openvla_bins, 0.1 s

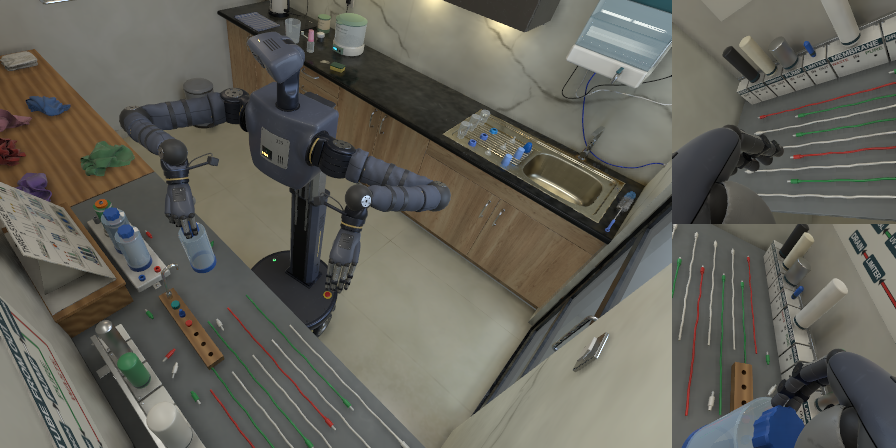R -426 8 1105, -10 67 73, 25 73 -63, 38, tips 16 18 124, 23 69 125, 7 73 126, -10 41 57, -22 42 52. L -2 131 1058, -11 66 74, 25 -70 67, 96, tips 15 12 123, 21 -106 124, 4 -106 125, -13 -107 122, -28 -104 102. Base. Camera 2079, 11 -67 -74

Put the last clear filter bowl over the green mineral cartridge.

113 118 125 128 128 128 62 128 128 128 128 128 128 128 128 128 128 129 127 128 128 128 128 128 128 128 128 128 255 128 128 128 128 128 128 128 128 128 128 128 128 128 128 128 128 128 128
